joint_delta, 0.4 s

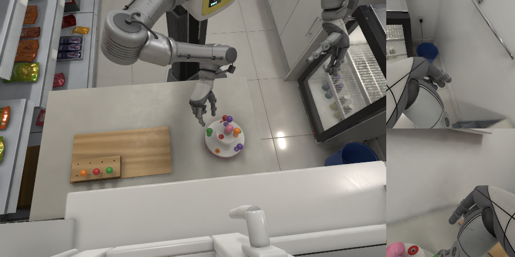R joints 97 79 -109 137 -138 100 -9, 513 -395 183, 57 -9 -82, 14 -97 20, 31, tips 13 18 134, 16 83 136, 7 47 80, -11 44 71. L joints 84 43 -50 100 -117 90 -40, 652 -11 340, 30 -69 -65, -60 -67 44, 104, tips 9 10 133, 25 -112 135, 6 -113 135, -11 -113 131. Torso joints 712. Base. Camera 727 -667 950, -27 24 -93, 63 78 2

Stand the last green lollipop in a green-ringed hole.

R519638426471446407300499t500500500i500500500m500500500r500500499 L501500500499501501499500 T499 B500500500
